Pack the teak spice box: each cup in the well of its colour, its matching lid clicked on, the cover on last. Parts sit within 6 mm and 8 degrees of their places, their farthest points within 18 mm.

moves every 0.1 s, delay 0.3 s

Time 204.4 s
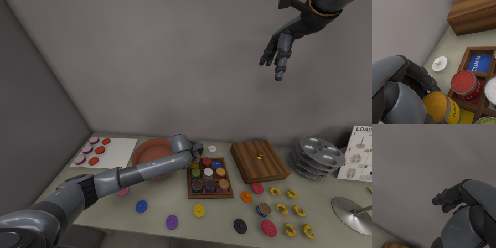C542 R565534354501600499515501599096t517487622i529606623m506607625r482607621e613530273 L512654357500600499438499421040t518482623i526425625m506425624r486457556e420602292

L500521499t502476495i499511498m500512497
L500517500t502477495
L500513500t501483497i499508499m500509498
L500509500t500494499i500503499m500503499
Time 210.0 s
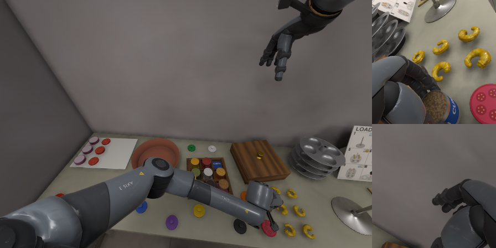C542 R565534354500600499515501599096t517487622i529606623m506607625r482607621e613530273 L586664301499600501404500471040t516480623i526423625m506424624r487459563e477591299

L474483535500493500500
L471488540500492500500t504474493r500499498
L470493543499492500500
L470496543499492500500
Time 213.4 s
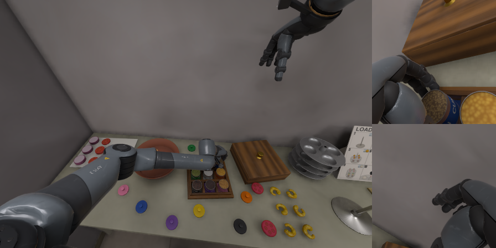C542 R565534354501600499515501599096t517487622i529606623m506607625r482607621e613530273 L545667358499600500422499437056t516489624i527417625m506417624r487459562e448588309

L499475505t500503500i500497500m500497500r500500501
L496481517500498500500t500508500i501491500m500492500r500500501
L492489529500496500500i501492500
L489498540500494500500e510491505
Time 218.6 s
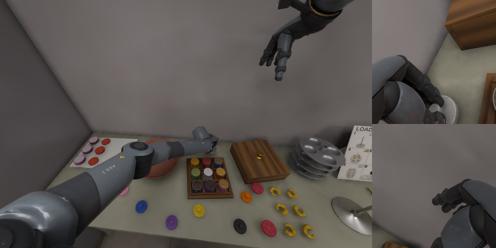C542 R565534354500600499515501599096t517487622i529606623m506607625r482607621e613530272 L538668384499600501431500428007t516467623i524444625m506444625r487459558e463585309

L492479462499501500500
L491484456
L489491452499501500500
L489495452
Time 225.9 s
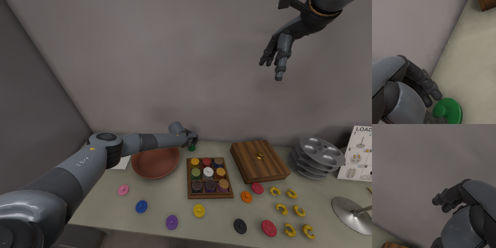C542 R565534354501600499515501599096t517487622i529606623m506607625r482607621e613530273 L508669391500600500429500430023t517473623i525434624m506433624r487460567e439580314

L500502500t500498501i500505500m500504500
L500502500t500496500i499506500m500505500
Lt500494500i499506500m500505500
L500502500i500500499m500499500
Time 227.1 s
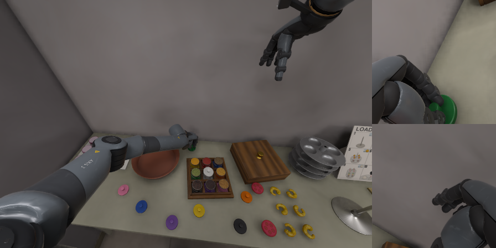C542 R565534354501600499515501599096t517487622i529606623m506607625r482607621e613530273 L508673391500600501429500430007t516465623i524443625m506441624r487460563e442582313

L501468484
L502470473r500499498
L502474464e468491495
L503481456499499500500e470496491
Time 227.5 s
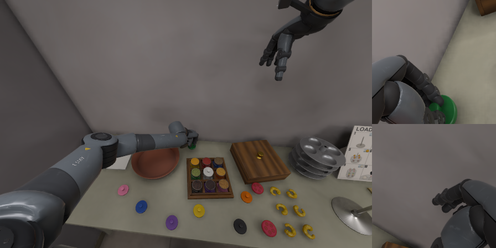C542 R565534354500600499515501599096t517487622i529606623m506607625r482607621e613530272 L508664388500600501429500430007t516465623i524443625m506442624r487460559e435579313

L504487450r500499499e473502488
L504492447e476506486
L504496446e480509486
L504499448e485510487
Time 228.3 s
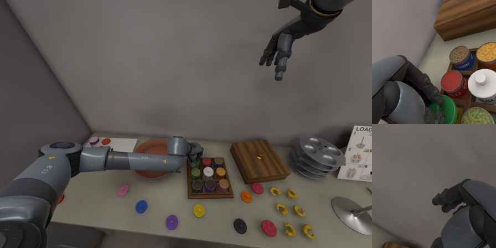C542 R565534354500600499515501599096t517487622i529606623m506607625r482607621e613530273 L512652349500600500430500429007t516465623i524443625m506442624r487458557e412580305

Le500502499
L500500500499500500500
L500500500
hold
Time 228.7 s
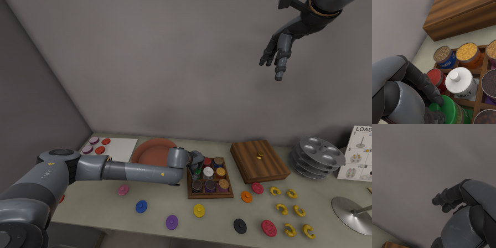C542 R565534354501600499515501599096t517487622i529606623m506607625r482607621e613530273 L512655340499600500430500428007t516465623i524443625m506442624r487458557e411584301

L500501500
L500506500500500499500
L500512500499500499500
L500513500499500499500
L500512500
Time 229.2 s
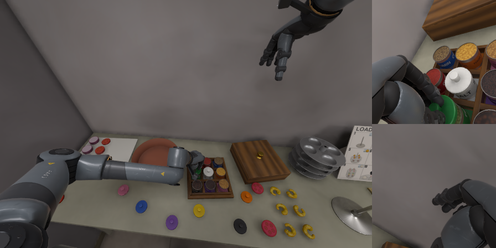C542 R565534354501600499515501599096t517487622i529606623m506607625r482607621e613530273 L512655341499600499430499428007t516465623i524443625m506442624r487458557e411583302

L500512499
L500513500
L499516499t505475490r500499499
L499518499
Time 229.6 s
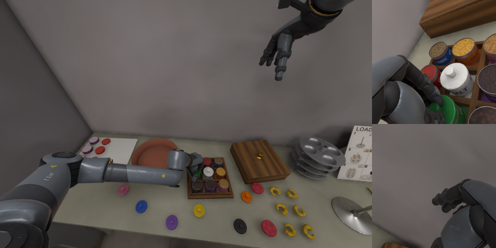C542 R565534354501600499515501599096t517487622i529606623m506607625r482607621e613530273 L512660340501600498430499428007t516465623i524443625m506442624r487458557e411586300

L499512500
L499505500
L499500500
L499496499
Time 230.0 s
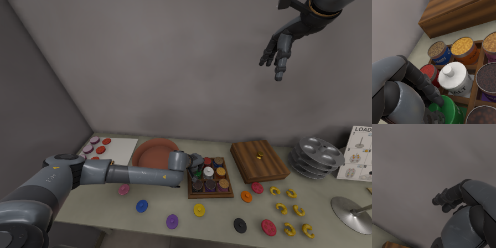C542 R565534354501600500515500599096t517487622i529606623m506607625r482607621e614530274 L513661342502600499430501429007t516466623i524444625m506442624r486457557e413587302

L499496499
Lt503475490m500511495
hold
hold
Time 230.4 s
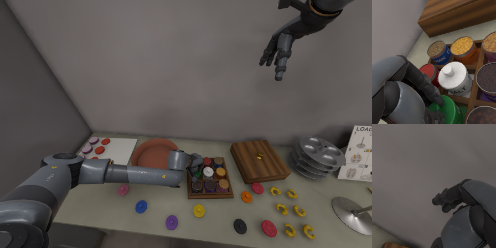C542 R565534354500600499515501599096t517487622i529606623m506607625r482607621e613530272 L512660340501600498430499429007t516466623i524444625m506442624r486457556e411586300

L500499501
hold
hold
hold
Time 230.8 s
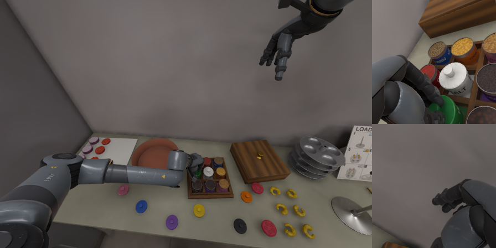C542 R565534354501600499515500599096t517487622i529606623m506607625r482607621e613530273 L512660340501600499430500428007t516466623i524444625m506442624r486457556e411586300

L500501499t502481493i499510496m500509496
L500503499t501493498i500503499m500503499
Lt500501500i500499500m500499500
Lt500501500
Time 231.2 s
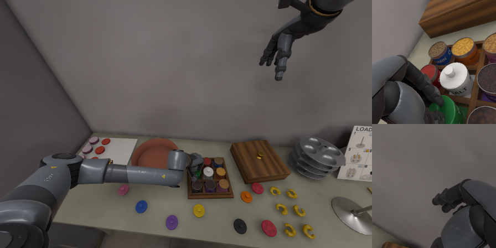C542 R565534354501600499515501599096t517487622i529606623m506607625r482607621e613530273 L512660340501600499430500428007t516466623i524444625m506442624r486457556e411586300

L500499500t500501500i500498500m500498500
L500498500t500501500i500498500m500498500
L500497500t501505500i501493500m500494500r500501502
Lt501508500i501488500m500490500r500501505
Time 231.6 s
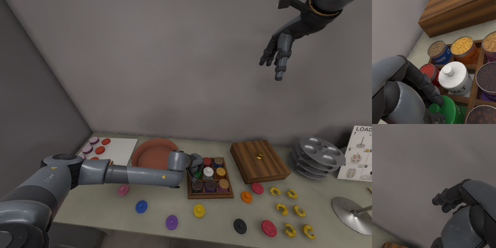C542 R565534354501600499515501599096t517487622i529606623m506607625r482607621e613530272 L512661340501600499430500428011t516468623i524442625m506440625r486457556e411587300

Lt501506500i501490500m500492500r500501505
Li500495500m500497500r500501505
Lr500501505
Li500501500r500501504
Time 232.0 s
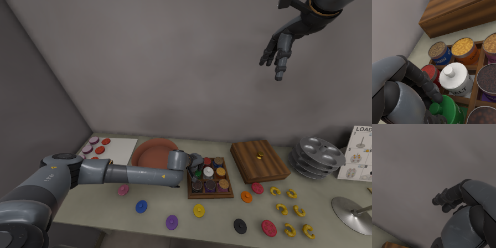C542 R565534354501600499515501599096t517487622i529606623m506607625r482607621e613530273 L512660340501600499430500428022t516473623i525435625m506434625r487458558e411586300

L500498500r500501503
L500490500
L498483501
L490482501500499500500e489486501
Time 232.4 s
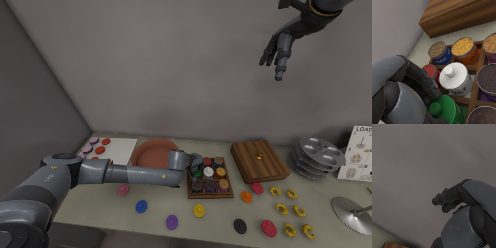C542 R565534354501600499515501599096t517487622i529606623m506607625r482607621e613530273 L512660340501600499430500428029t517476623i526430625m506431625r487459565e411586300

L479486502500497500500e482485496
L465492503500495500500e474485488
L453496504500494500500e468483482
L447499503500494500500
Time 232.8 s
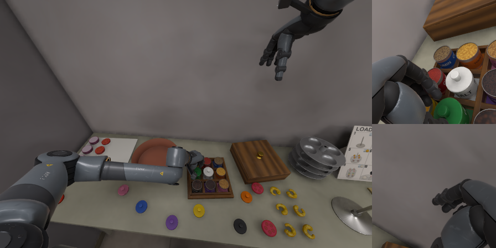C542 R565534354500600499515501599096t517487622i529606623m506607625r482607621e613530273 L511654341501600499431500428029t517476623i526431625m506431625r487460566e409583301

L446499502500493500500
L447500501500493500500
L447500501500493501500
L446500500500493501500
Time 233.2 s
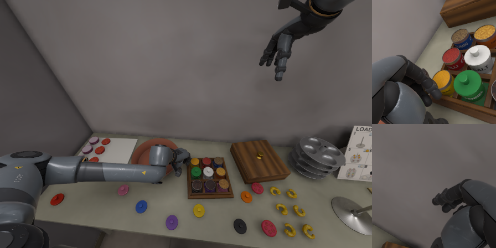C542 R565534354500600499515501599096t517487622i529606623m506607625r482607621e613530273 L492652342501600499437500423029t517476623i526431625m506431625r487460566e396576293

L447500499500493500500
L446501497500493500500e483470476
L446500497500493500500e486469477
L446500496499493501500e488472475
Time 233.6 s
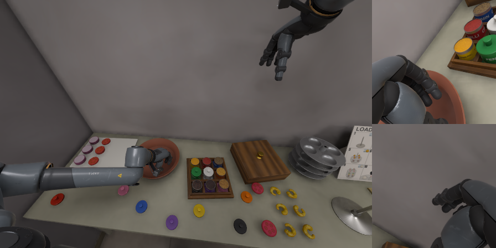C542 R565534354500600499515501599096t517487622i529606623m506607625r482607621e613530273 L469651343501600500445500416029t517476623i526431625m506431625r487460566e384566281

L447500494499493501500e491476476
L447500493500493500500e494476478
L446501493500493500500
L446501492500493500500
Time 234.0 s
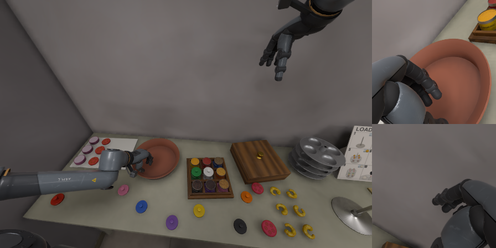C542 R565534354501600499515501599096t517487622i529606623m506607625r482607621e613530273 L445651341501600499455500411029t517476623i526431625m506431625r487460566e377554270

L449500492500493500500
L459500492500494500500
L470501493500496500500
L475501493500497500500
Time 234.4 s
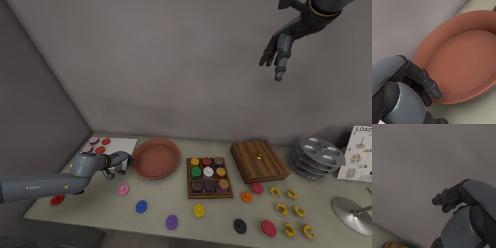C542 R565534354500600499515501599096t517487622i529606623m506607625r482607621e613530273 L422651338500600500464500407029t517476623i526431625m506431625r487460566e375544261

L475500493500496500500
L470500492500495500500
L463500491500495500500
L458500489500495500500
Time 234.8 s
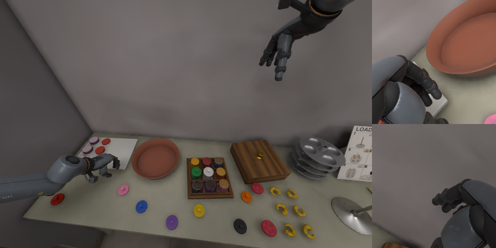C542 R565534354500600499515501599096t517487622i529606623m506607625r482607621e613530273 L407651335500600499470499405029t517476623i526431625m506431625r487460566e374541254

L453500486500494501500e498513468
L449500484500493501500e500514469
L448501483499492500500
L449501483500493500500
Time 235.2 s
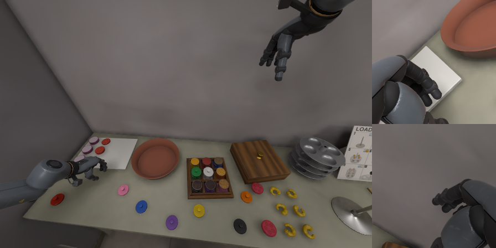C542 R565534354500600499515501599096t517487622i529606623m506607625r482607621e613530273 L392651331500600499477499403029t517476623i526431625m506431625r487460566e373544244

L451503482500493500500
L451505481500493500500
L452509480500493501500
L456514481500494501500
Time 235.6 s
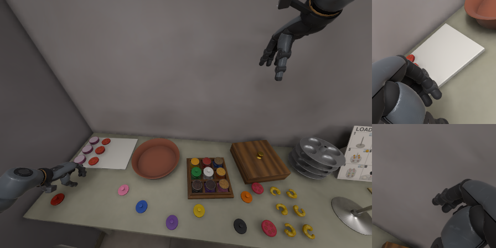C542 R565534354500600499515501599096t517487622i529606623m506607625r482607621e613530273 L370651324500600499488499401029t517476623i526431625m506431625r487460566e373550232

L463520484500495500500
L472523488500496500500
L484523493
L493519497500499501500
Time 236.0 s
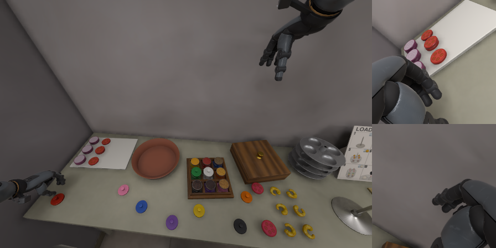C542 R565534354500600499515501599096t517487622i529606623m506607625r482607621e613530273 L349655315500600499498499400029t517476623i526431625m506431625r487460566e374558225

L499510499
hold
hold
hold
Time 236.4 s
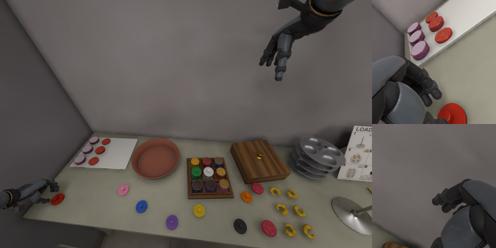C542 R565534354501600499515501599096t517487622i529606623m506607625r482607621e613530273 L341664311500600499501499400029t517476623i526431625m506431625r487460566e376568226

L500506500t500497500i500503500m500503500
L499513499t500495499i500503499m500503499
L499516499t500498500i500503500m500502500
L500513500t500497500i500505500m500505500
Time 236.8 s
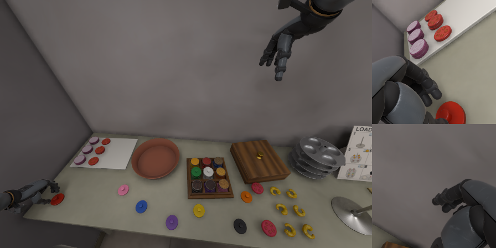C542 R565534354501600499515501599096t517487622i529606623m506607625r482607621e613530273 L341665311500600499502499400029t517476623i526431625m506431625r487460566e376568226

L500509500
L500504500t500497500i499505500m500505500
Lt500497500i499505500m500505500
L501501499t500497500i499505500m500505500
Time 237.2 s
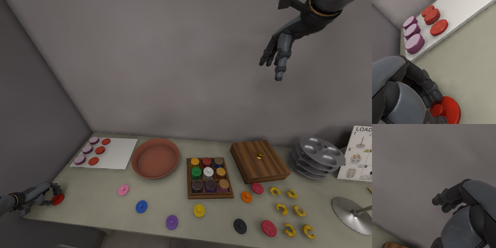C542 R565534354501600499515501599096t517487622i529606623m506607625r482607621e613530273 L341671311500600499502499400022t517472623i525435625m506434624r487460566e377573227

L500502499t500497500i499506500m500505500
Lt500499500i500502500m500501500
L500501500t501490497i500505498m500504498r500500499
Lt502480493i499509496m500508496r500500497
